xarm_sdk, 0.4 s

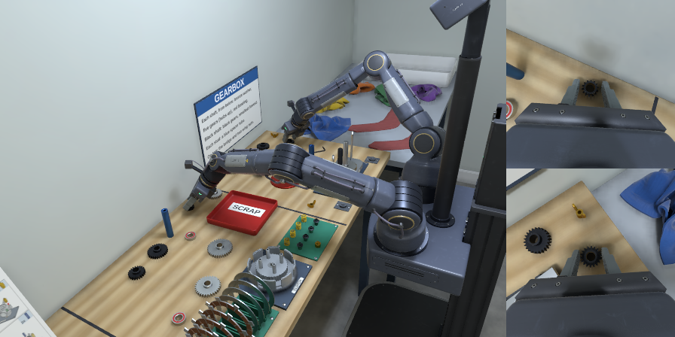R 648 -277 27, 49 -27 -83, -49 -87 0, 42. L 763 303 26, 61 23 -75, 35 -94 0, 41. Base. Camera -96 1165 860, 47 -71 -52, -86 -51 -9
right.set_servo_cartesian([647.7, -277.5, 26.6, -180.0, -34.3, -29.2])
right.set_gripper_position(322)
left.set_servo_cartesian([762.5, 303.3, 26.5, -180.0, -41.1, 20.6])
left.set_gripper_position(321)
base.move(0.0, 0.0, 0.0)

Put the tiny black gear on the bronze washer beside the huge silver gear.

right.set_servo_cartesian([647.8, -277.5, 26.5, -179.9, -34.3, -29.3])
left.set_servo_cartesian([762.8, 302.7, 26.5, -180.0, -41.1, 20.6])
left.set_gripper_position(31)
